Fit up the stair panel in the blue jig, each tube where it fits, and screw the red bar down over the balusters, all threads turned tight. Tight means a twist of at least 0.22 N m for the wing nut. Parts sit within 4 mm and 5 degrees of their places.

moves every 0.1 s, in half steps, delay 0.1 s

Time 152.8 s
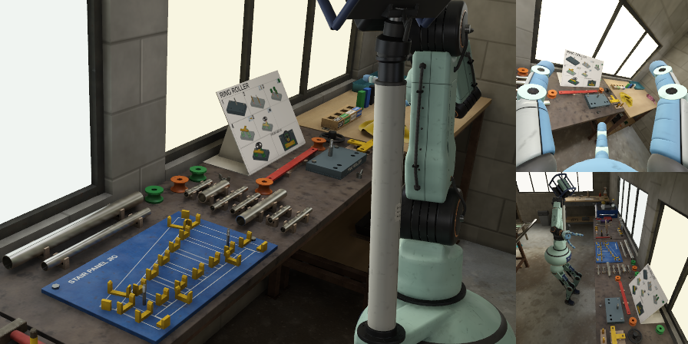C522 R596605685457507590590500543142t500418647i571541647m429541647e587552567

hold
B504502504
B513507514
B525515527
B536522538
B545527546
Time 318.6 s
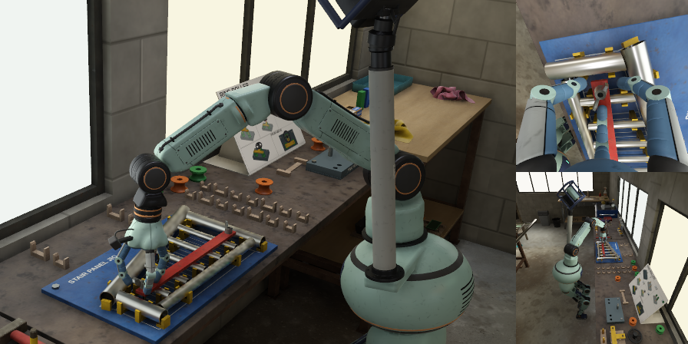C522 R450702576496599489465509593052t500466647i530517647m471517646e522604618

R470490514518496496500m500500501
R457496509507490499500m501500500
R460500522502486501500
R473500540500486500500
R499500547500486500500
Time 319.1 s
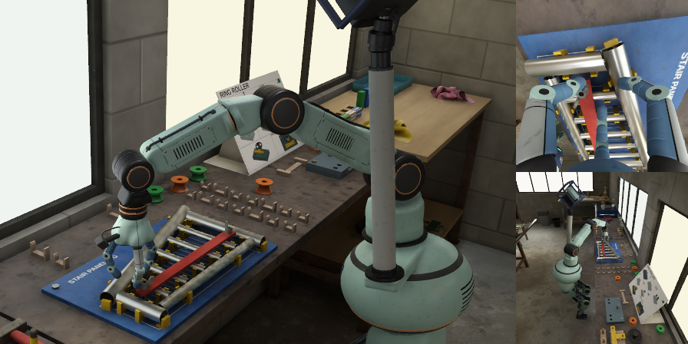C522 R443701581499600500459499591054t500464647i530517647m470517647e518612616

R522500540500486500500t500503499
R540500518500486500500t500504499
R547500497500486500500
R538502470500486500500
R522502453500486500500
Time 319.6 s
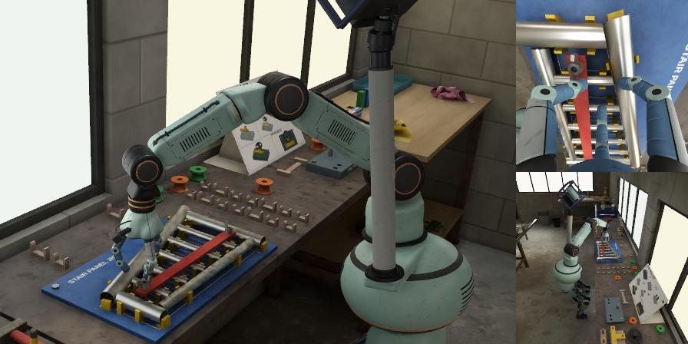C522 R448701588499600500447499585051t500469646i530517647m470517647e521604621

R494502450502486501500t500497501
R470502453500486500500t500496501
R453502474500486500500t500496501
R445500497500486500500t500497501
R456500525500486500500
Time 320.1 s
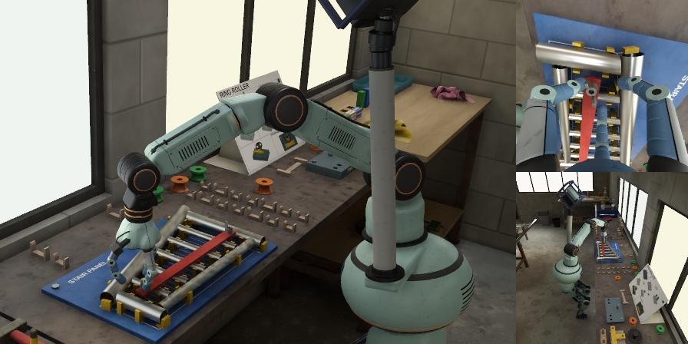C522 R445701577499600500436499577053t500465647i530517647m470517647e519611614

R474500543500486500500
R499500547500486500500t500503499
R522500540500488500500t500504499
R541500521500486500500t500505499
R549502496500486500500
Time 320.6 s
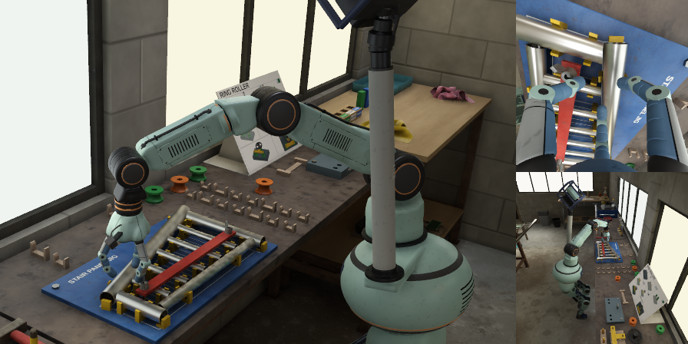C522 R441701586499600500427499569053t500465647i530517647m470517647e517612619

R539502468500486500500
R521502450500486500500t500498500
R495502448500486500500t500497500
R472500454500486500500t500496501
R453500474500486500500
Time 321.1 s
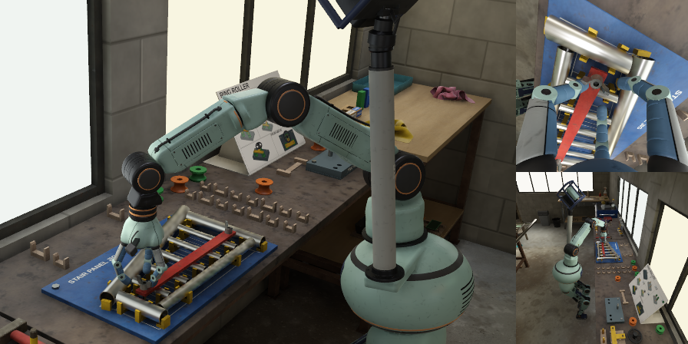C522 R448701578499600500419499558051t500469646i530517647m470517647e520608615

R447502498500486500500
R457502523500486500500
R475500541499486502500t500502499
R500500547499486502500t500503499
R525500540502486501500t500504499
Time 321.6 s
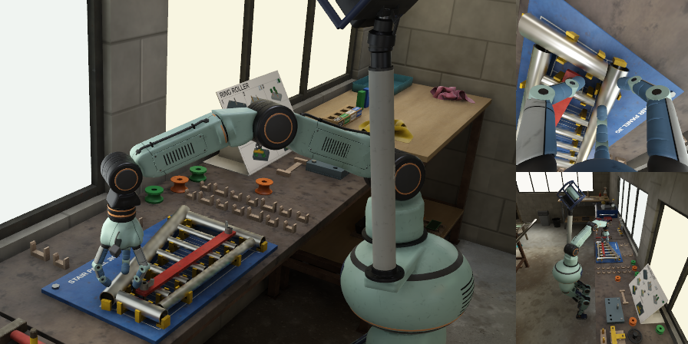C522 R437701579499600500412499547054t500463647i530517647m470517647e515619614

R542500519502486501500
R549500496500486500500t500501500
R541500469500486500500t500499500
R523502451501486498500t500497501
R496502446501486498500
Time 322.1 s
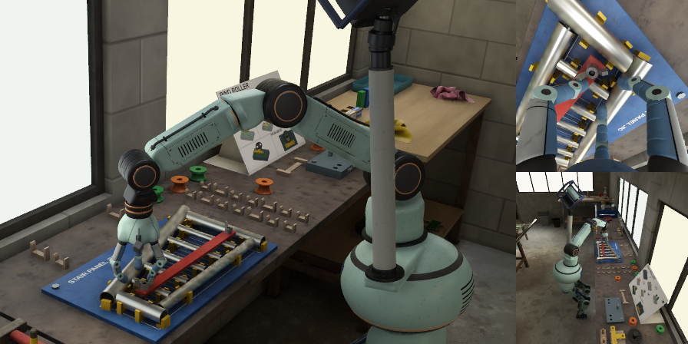C522 R446701582498600500406498535050t500469646i530517647m470517647e520608617

R472502454500488500500t500496501
R456500473500486500500
R449500499500486500500
R457502523499486502500t500502499
R475502541499488502500t500504499
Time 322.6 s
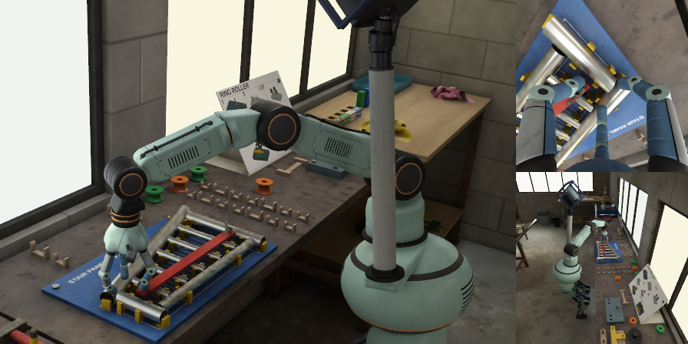C522 R440701573499600501402499522055t500462647i530517647m470517647e515621610

R501500546500488500500
R525498540500486500500t500504499
R545500518500484500500
R552500495500486500500
R542502470500486500500
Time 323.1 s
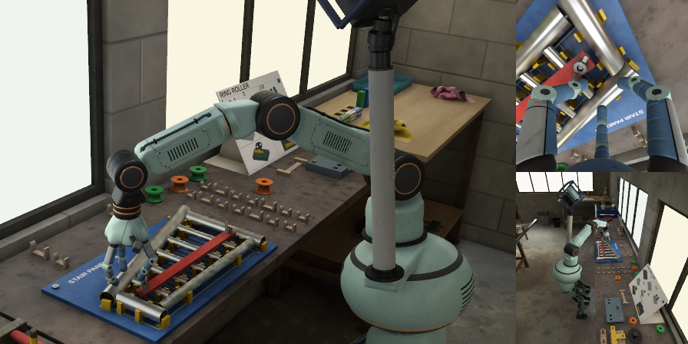C522 R441701582499600500400499510050t500469645i530517647m470517647e517613616

R523502451500486500500t500497501
R494502450501486498500t500496502
R474500458501488498500
R479500476500492500500
R493502492
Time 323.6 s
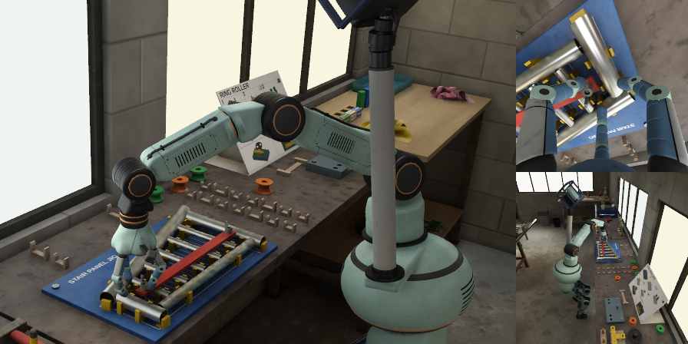C522 R444702572500600501400500497054t500463648i530517647m470517647e518616611

R514502512t500503499
R530504524t500504499
R532506525t500502499
R524506519
R512504511
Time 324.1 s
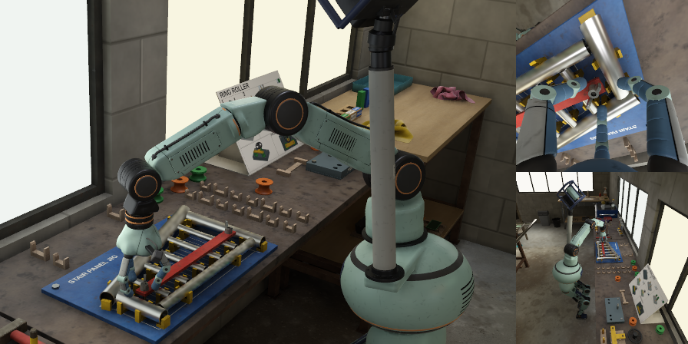C522 R448703574499600501400499495052t500466647i530517647m470517647e520610613

hold
hold
hold
R500502500500496500500t500512500i489494500m511494500
R500502500499490502500
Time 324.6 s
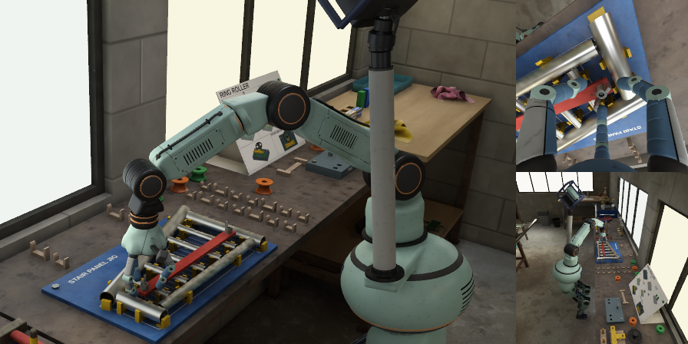C522 R450703575499600501400499495052t500467647i530517647m470517647e521608614

Rt500512500i489494500m511494500
R500498500500498500500t500512500i489494500m512493500
Rt500502499i496498498m504497498
Rt500509495i488493493m512493493
Rt500516490i481489486m519489486
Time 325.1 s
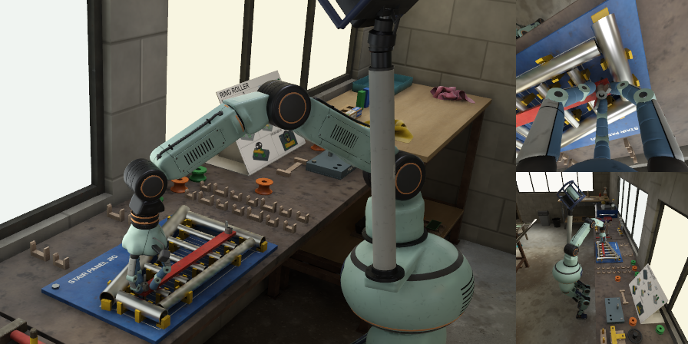C522 R450703575499600500400499491021t500480647i515509646m484509647e521608614

hold
Rt500518490i483489488m517489488
Rt500517491i482488487m519488486
Rt500511495i487491491m514491491
Rt500513494i484490489m516489489
Rt500512494i485490490m515490490
Rt500513493i484490489m516490489
Rt500515491i481488486m519488486
Rt500518490i479487484m521487484
hold
Rt500517490
hold
R500498500500506500500
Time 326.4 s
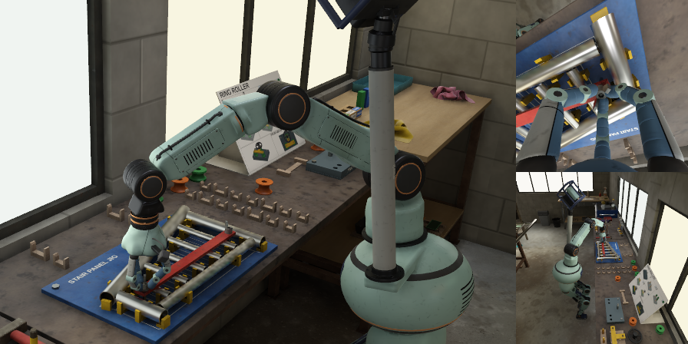C522 R450704575499600500400499491011t500485644i510507643m490507643e521608614

R500498500500536500500t500515492i481488486m518488486
R499500502500568500500t500510495i487491491m513491491
R501500503500582500500i486493491
R502498501499586502500m511490492
R502500501499588502500i484494491m511489492
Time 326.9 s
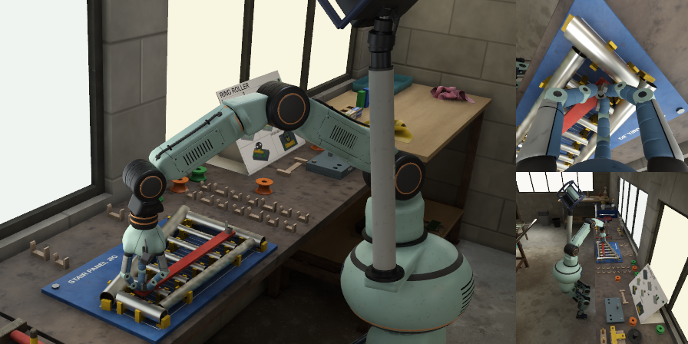C522 R450704576499600500408499539012t500484644i512505643m491509643e521608614

R502500501500588500500t500512494i482494489m512488490
R500500500498586499500
R500500500500588500500m512487491
R502498501500588500500t500513493i481494488m513486489
R503500499499586502500t500515492i478493486m515483487
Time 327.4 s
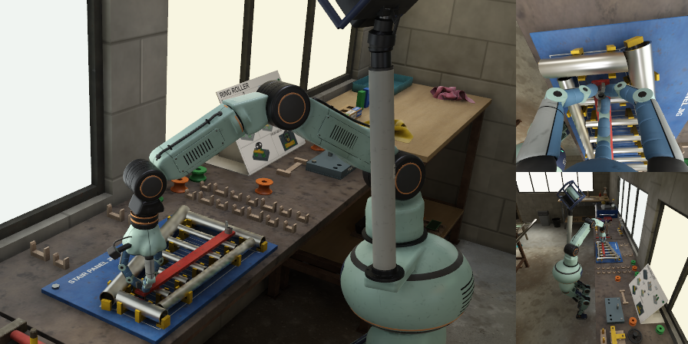C522 R450704576499600500466499594011t500484644i512505643m492510643e521608614

R501500498499588502500t500517490i475492483m517481485
R501500498500586500500i475493483m516480485
R503500499500586500500i475495484m515479485
R504500497500582500500m514477485
R504500497500552500500
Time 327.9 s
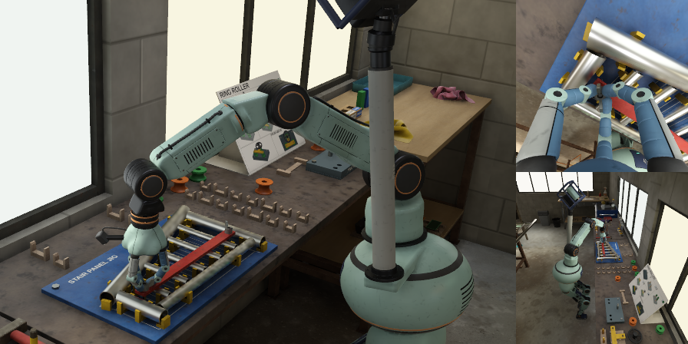C522 R450704576498600500544501590010t500485644i510503642m494513642e521608614

Ri476497485m509474487
hold
Rt501517491i476498485m506473488
Rt501518490i480494486
Rt501518490m506472487
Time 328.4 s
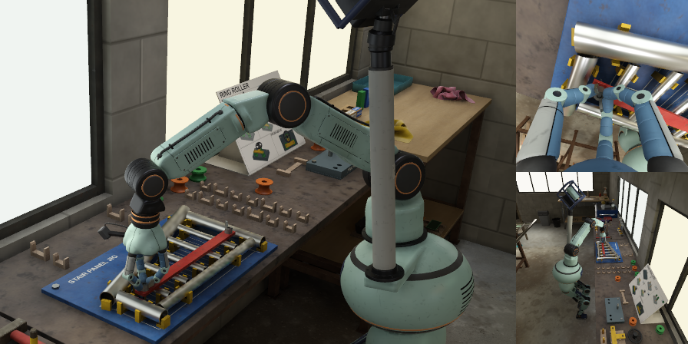C522 R450704576498600500557501582009t500484644i507506641m497512641e521607615

hold
R504500493500516500500t501519490m505471487
R504500493500542500500t501519489i481494487
R502500492500544500500t501520489m504470487
R502500492501526498500t501519489i481495487
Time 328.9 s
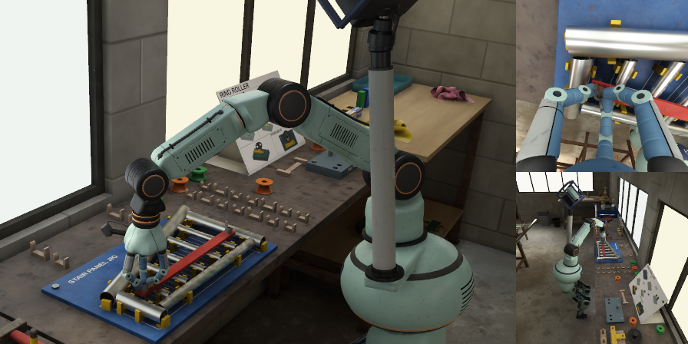C522 R450704576498600500571502570009t500484644i507506641m497512641e521607615

Rt501519489m503469486
Rt501519489
Rt501520488
R501500494500502500500t502521488m503469487
Rt502521488
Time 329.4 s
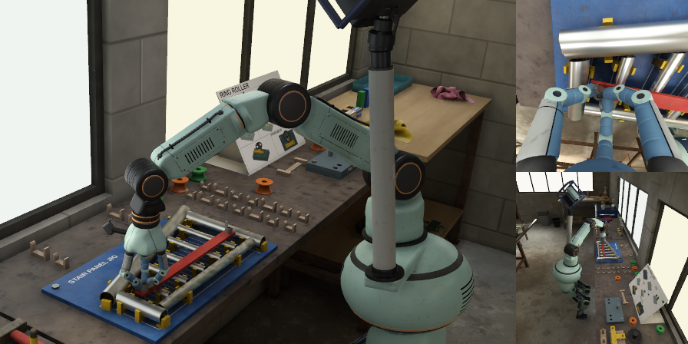C522 R450703576498600500575501566009t500484644i507506641m497512641e521607614

Rt501517491i486495491m506477489
Rt500506497i494498497m501490497
Rt500499500i501500500m499500500
Rt500497500i502501500m497501500
Rt500495500i503502500m495502500
Rt500490501i510506502m485505503
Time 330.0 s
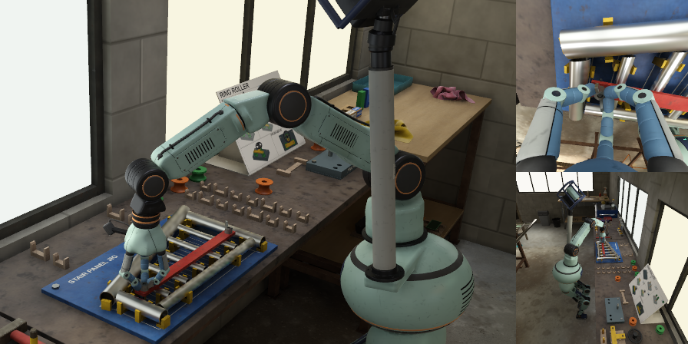C522 R450703576498600500576502565013t500482644i509507642m498514641e521607614

R500500496t500492502i514507504m480506505
Rm476501506
Rm478498505
Rt500499501i503501501m484496503
R500502500m499497501
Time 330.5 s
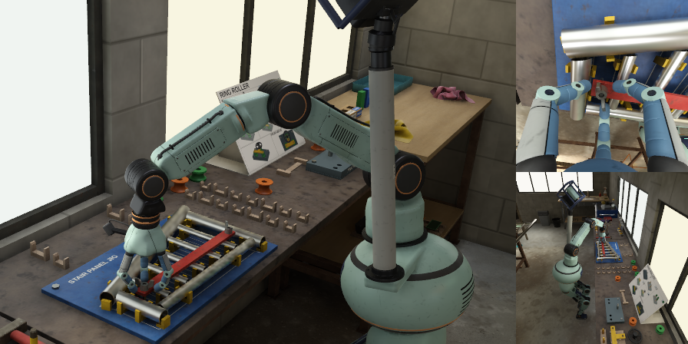C522 R450703575498600500576501565041t500473646i523514646m474518646e521607614

Ri501500501m506497500
Rm508498499
R500498500i502500501
R502478501
R508454502500498500500
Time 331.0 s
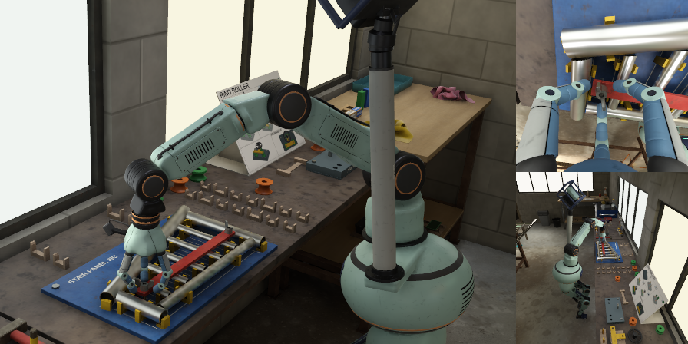C522 R450703575498600500576501565040t500472647i523514646m475514647e521607614

R537444510500476500500
R569448519500452500500i499500500
R587462527500436500500
R595478529499428497500
R593490529499426497500
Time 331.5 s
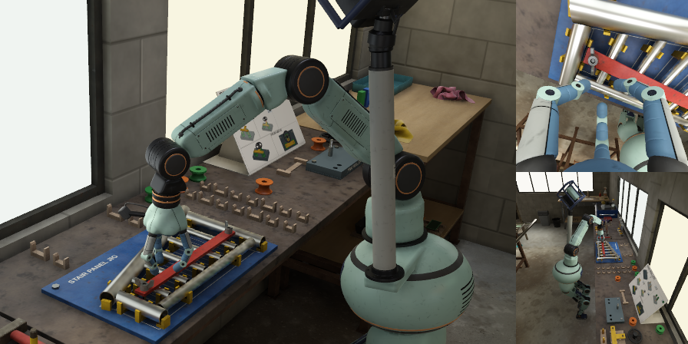C522 R463691579497600500552502585040t500472647i524514647m475514647e531592620

R588496529501428498500
R586496533501426498500
R583498536501426498500
R574498544501426498500
R565496553499426497500
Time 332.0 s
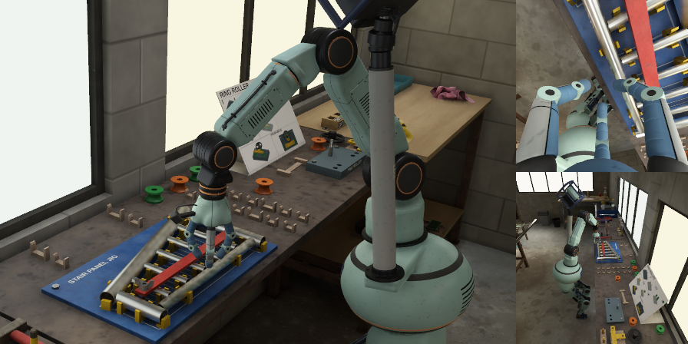C522 R487690588499600499486501599040t500472647i524514647m475514647e546578628

R554494566499426497500
R541494573501428498500
R526494576501428498500
R513494581500428500500
R500494579500432500500
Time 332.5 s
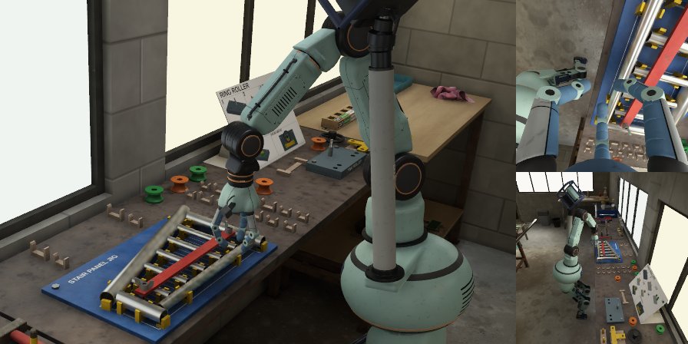C522 R501689605500600499426501568040t500472647i524514647m475514647e558570639

R494494578501434498500
R487494579503434499500
R481494580502434501500
R480496582500436500500
R480498582500438500500
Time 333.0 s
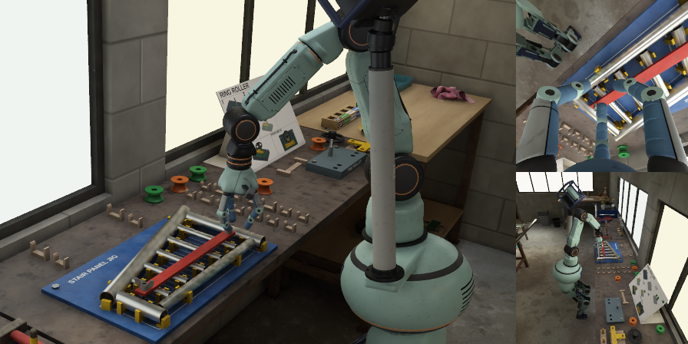C522 R499687627500600499401500511040t500472647i524514647m475514647e562569646

R480502582502440501500
R482510579502446501500
R486522558502460501500
R493530532502478501500
R496524512502490501500
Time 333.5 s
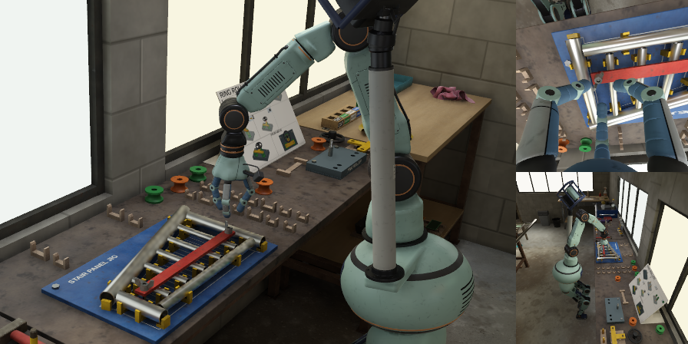C522 R494689648500600500407500463040t500472647i524514647m475514647e559570651

R499508502
hold
hold
R503518499
R505534498501502503500
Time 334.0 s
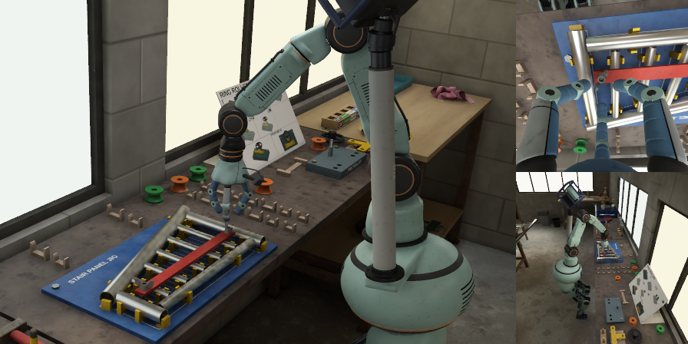C522 R494692649500600500409500458040t500472647i524514647m475514647e557571651

R504540497
R501540498
R500534500
R500524500
R500512500
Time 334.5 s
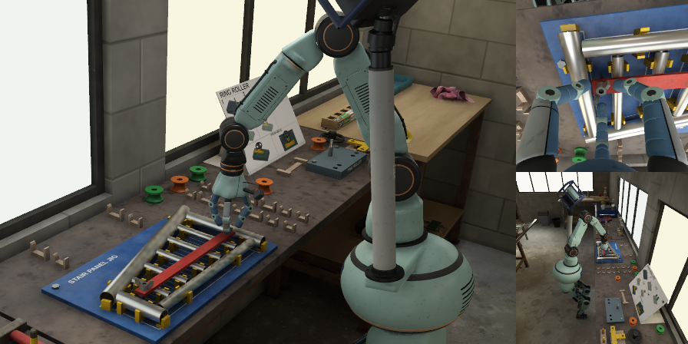C522 R494702649499600501409499459040t500472647i524514647m475514647e551574651

hold
hold
Rt500506500i495497500m505497500
Rt500512500i490494500m510494500
Rt500512500i489494500m510494500
Rt500508500i490494500m510494500
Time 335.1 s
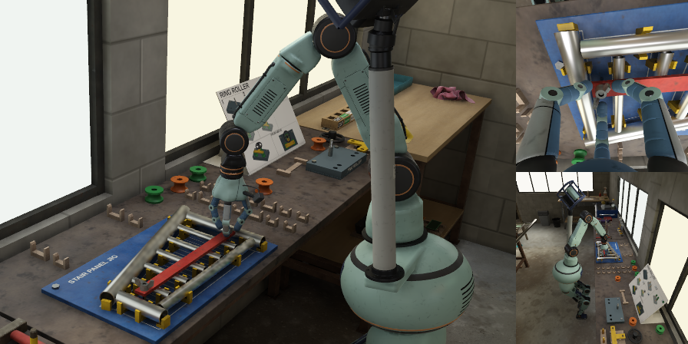C522 R494703649499600501409499459031t500478647i520512647m479512647e550575651

Rt500507497i492495496m509495496
Rt500515492i483490488m517490489
Rt500522486i475485480m524485481
Rt500520488i479486484m521487484
Rt500521487i478485483m522486483
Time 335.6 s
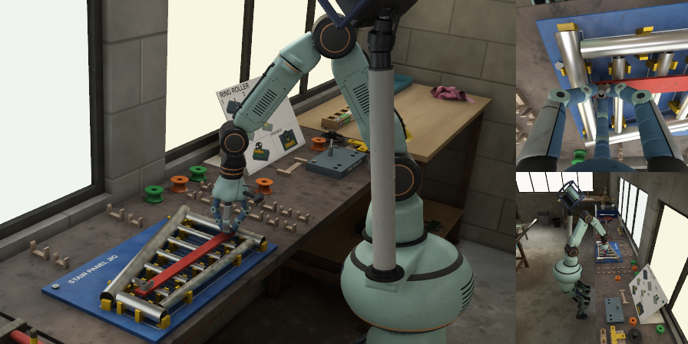C522 R494704649499600501409499459011t500485645i510507645m489508645e550575651

Rt500522486i477484481m523484481
R500498500
Ri477483481
hold
hold
R500496500
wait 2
R500496500500536500500
R499496502500572500500m522483481
R499498502500584500500
R500498500500584500500t500520488i478487483m516481485
R500498500499584502500t500517491i481492488m509482490
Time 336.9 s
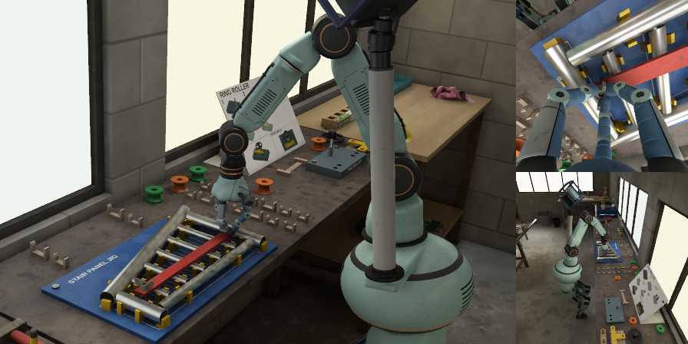C522 R494704649499600501400499500011t500485645i512504645m493510643e550575651

R500498500499584502500t500516491i482493489m507482491
R502498501500586500500
R502498501498584499500t500519489i479492486m510480488
R502498501500584500500t500521488i476491484m513477486
R503498499500586500500t501524485i474489481m515476483
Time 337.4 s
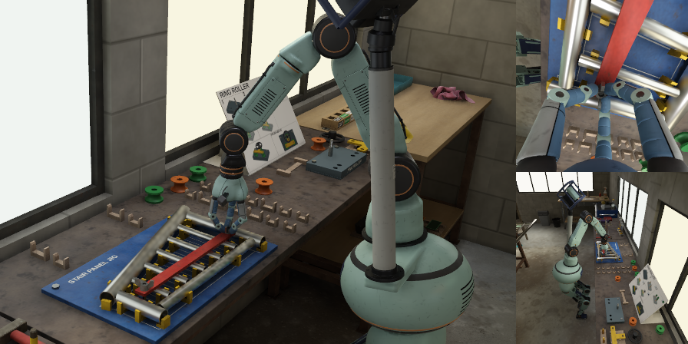C522 R494704649499600500430500571011t500485645i512504645m492510644e550575652

R503498499500586500500t501524485i474490481m514475483
R504500500500588500500t501523485i476493483m515473482
R504500500500588500500t501523485i476494484m515472481
R505500498500580500500
R505500498500550500500t501523486i477495486m514470481
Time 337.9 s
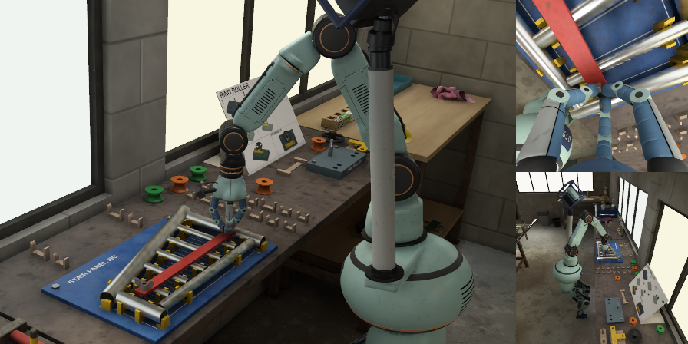C522 R494703650499600500502500600009t500486645i510502643m492511644e550575652

R505500498500520500500t501524486
Rt501523486i477496486m514469480
hold
R506500496500506500500t501524485i478497487m513467480
R506500496500532500500t501524485i478498487m513467479
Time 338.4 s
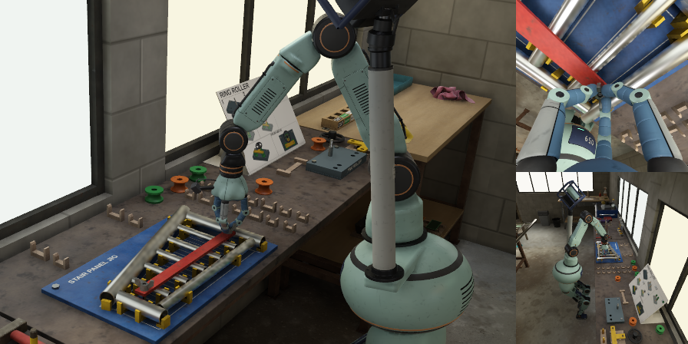C522 R494703650499600500524501597009t500486645i509502643m492511644e550574652

R506502496500560500500t501524485
R506502496500572500500t501524485
R505502494501572498500t501523485i478499487
R505502494501548498500t501523486
Rt501523485
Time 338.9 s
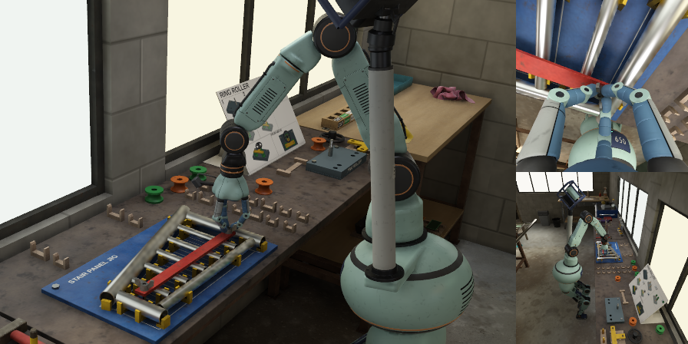C522 R494703650499600499566501575009t500486645i509503643m493512644e550574652

Rt501523486m510466481
R503500495t502523486i477499487m509466482
Rt501518490i484496491m508473488
Rt500506497i494500497m504491496
Rt500499500i501500500m499500500
Rt500497500i502503500m497501500
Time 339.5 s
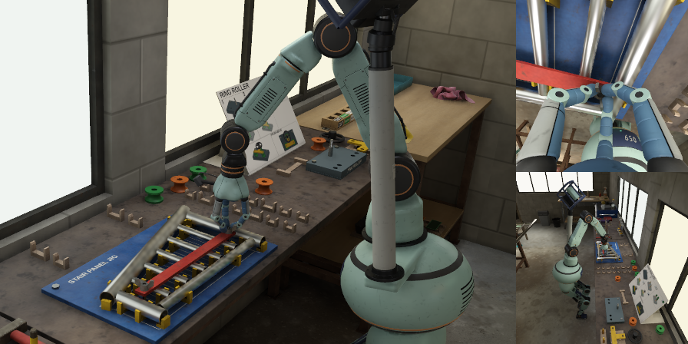C522 R494703650498600499571502570011t500485645i511502644m496513642e551574652

Rt500495500i503503500m494501501
Rt500488501i511510502m484502503
Rt500490501i513512502m480503504
Ri510508502m478502504
Ri504503501m481500503
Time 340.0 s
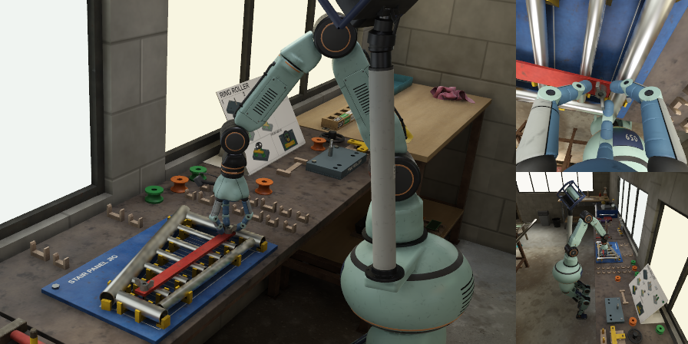C522 R495703650499600500572501569036t500473646i522512646m484520645e550574652

Rm486494502
Rm499495500
Rm505496500
hold
hold
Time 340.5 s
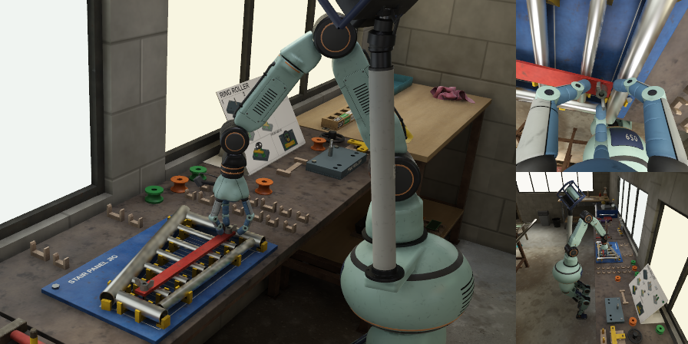C522 R495703649499600500572501569042t500472646i524514646m472514647e550574652

Rm502500500
hold
hold
R500502500
hold
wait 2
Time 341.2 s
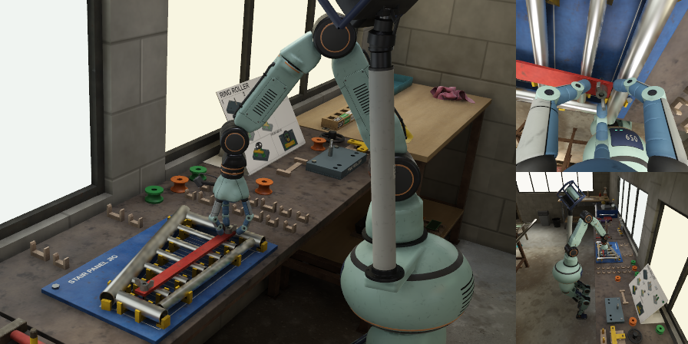C522 R495704649499600500572501569040t500472646i524514646m475514647e550574652

R500480500t500488501i510506501m490506500
R500456500501500503500
R498434499501500507500t500490500i509506500
R493420501501500512500
R484414501502500519500
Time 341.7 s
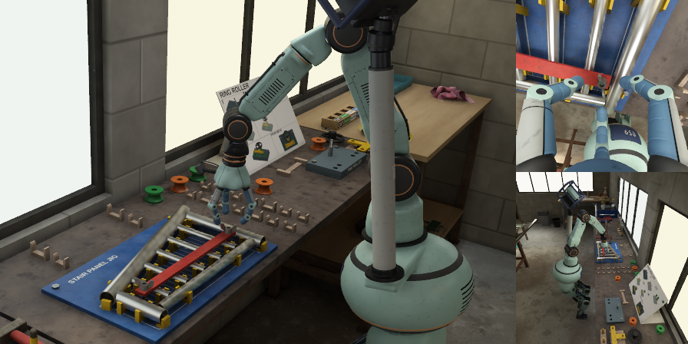C522 R494693649495600500572503569062t500461647i533519647m466520647e557571651

R477412502503500524500
R472416502502500526500
R470420502502500526500
R469430504502500523500
R471444503500500518500
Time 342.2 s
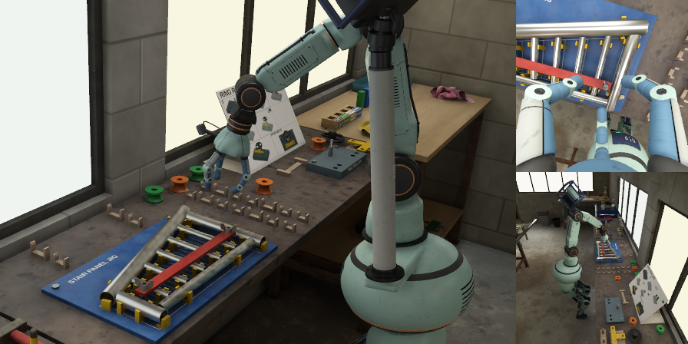C522 R487670650473596503570518570064t500460646i535520647m465520647e576565651

R479458502501500512500
R484468501503500508500
R491482500
hold
hold
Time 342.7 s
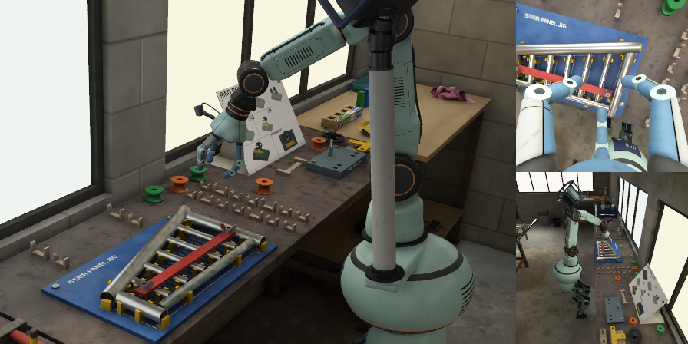C522 R482661650465594504568523570064t500460646i535520647m465520647e581564651

hold
hold
hold
hold
hold
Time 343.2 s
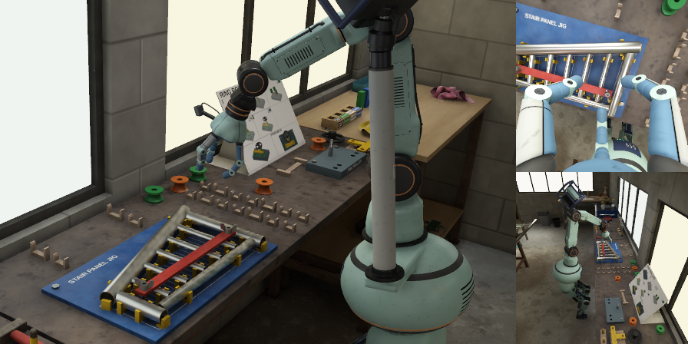C522 R482661650465594504568523570064t500460646i535520647m465520647e581564651

hold
hold
hold
hold
hold
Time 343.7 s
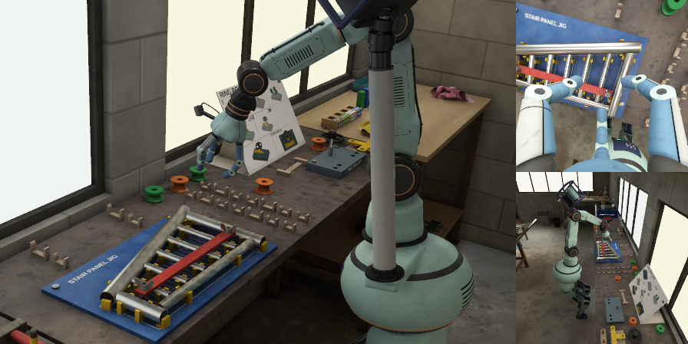C522 R482661650465594504568523570064t500460646i535520647m465520647e581564651

done
